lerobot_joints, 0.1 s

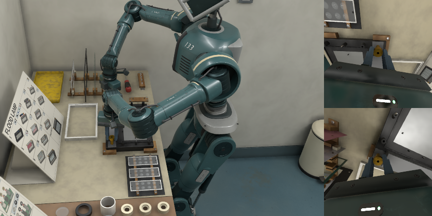R joints 91 41 -122 104 83 -60 -151, 421 -196 75, -1 -1 -100, -59 81 0, 25. L joints 74 29 -100 99 -108 75 154, 420 90 76, 1 0 -100, 98 -17 1, 25. Torso joints 451. Base. Camera 428 1299 1124, -14 -79 -59, -99 13 7
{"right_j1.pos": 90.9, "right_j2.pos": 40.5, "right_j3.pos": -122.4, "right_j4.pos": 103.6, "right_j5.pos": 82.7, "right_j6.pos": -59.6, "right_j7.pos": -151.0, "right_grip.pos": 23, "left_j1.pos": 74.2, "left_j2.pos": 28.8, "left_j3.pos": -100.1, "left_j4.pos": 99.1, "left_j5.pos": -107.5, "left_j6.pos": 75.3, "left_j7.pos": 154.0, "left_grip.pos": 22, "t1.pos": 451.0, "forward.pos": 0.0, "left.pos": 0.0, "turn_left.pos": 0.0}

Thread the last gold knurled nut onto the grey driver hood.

{"right_j1.pos": 90.7, "right_j2.pos": 40.9, "right_j3.pos": -122.3, "right_j4.pos": 103.6, "right_j5.pos": 82.4, "right_j6.pos": -59.1, "right_j7.pos": -151.3, "right_grip.pos": 12, "left_j1.pos": 74.3, "left_j2.pos": 28.8, "left_j3.pos": -100.0, "left_j4.pos": 99.2, "left_j5.pos": -107.5, "left_j6.pos": 75.3, "left_j7.pos": 154.0, "left_grip.pos": 12, "t1.pos": 450.8, "forward.pos": 0.1, "left.pos": 0.0, "turn_left.pos": 0.0}
